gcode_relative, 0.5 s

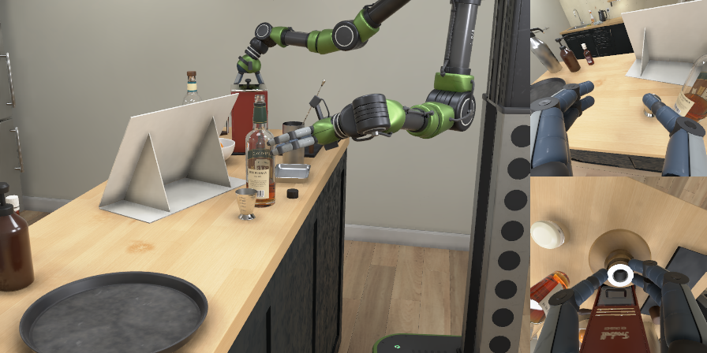R 710 -511 1083, 0 0 -100, -97 -23 0, 28, tips 0 -22 146, 12 22 147, -12 23 147. L 525 449 1128, 94 0 -33, -9 -96 -26, 68, tips 0 43 145, 12 -42 147, -12 -42 146. Base. Camera 413 1875 1491, 10 -95 -29, -100 -10 -1

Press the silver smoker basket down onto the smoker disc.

T1 G91 G1 X0.0 Y0.4 Z-1.9 A0.0 B0.0 C0.0 S12.5
T1 M100 (thumb) 0.0 3.9 -1.0
T1 M100 (index) 0.0 -2.6 -0.5
T1 M100 (middle) 0.0 -1.8 -0.2
T2 G91 G1 X-0.3 Y0.4 Z0.0 A0.0 B0.0 C0.0 S67.8
